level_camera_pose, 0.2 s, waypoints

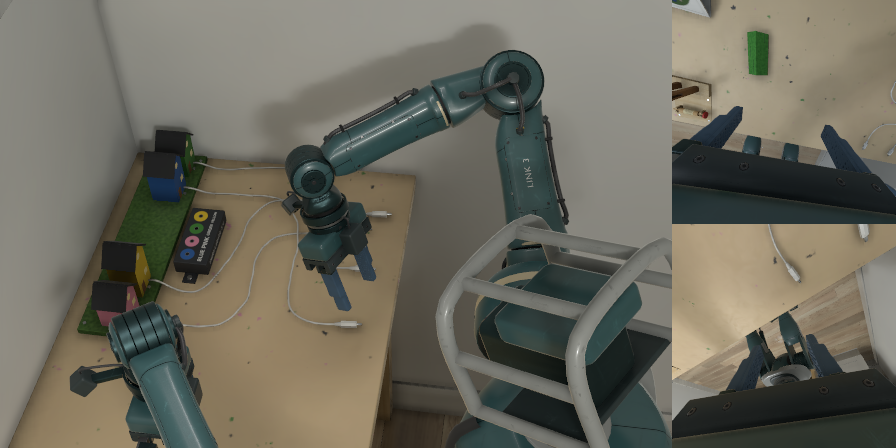R -35 1177 955, 27 93 -25, 54 7 84, 60. L -260 1093 661, 0 100 0, 16 0 99, 110. Base. Camera 2134, -4 73 68, 100 5 0
R491794489527593475554507584060 L435773415500600500516500599110 B500500500

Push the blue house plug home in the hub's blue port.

R494804481533586462567507574060
